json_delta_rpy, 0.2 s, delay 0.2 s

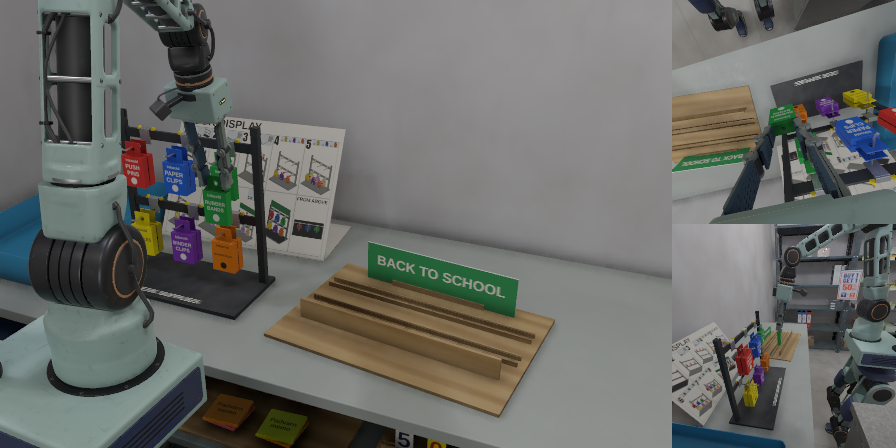R 466 128 292, 18 1 -98, -5 100 0, 34. Base. Camera -540 -628 780, 81 41 -43, 45 -89 -1

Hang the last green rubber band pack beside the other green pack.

{"arm": {"position": {"x": 4.0, "y": 6.7, "z": 3.2}, "grip": 0.19}}
